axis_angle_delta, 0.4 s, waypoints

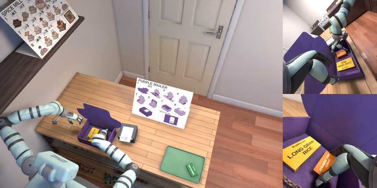R 482 108 928, -2 20 -98, 99 11 0, 81, tips 13 -8 104, 18 87 105, 4 87 105. L 438 265 1078, 0 0 -100, -53 85 0, 40, tips 12 -13 104, 18 -65 105, 4 -66 105. Base. Camera -77 -545 2446, 54 30 -79, 46 -89 -3

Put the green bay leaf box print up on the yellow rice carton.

right position: 0.0 0.0 1.6; thumb: 0.0 0.0 0.0; index: 0.0 0.1 0.0; middle: 0.0 0.0 0.0
left position: 0.0 0.0 0.0; rotation: 1.00 0.08 0.03 0.1; gripper: 4.0; thumb: 0.0 0.0 0.0; index: 0.0 0.0 -0.1; middle: 0.0 0.0 0.0
base: 0.0 0.0 0.0
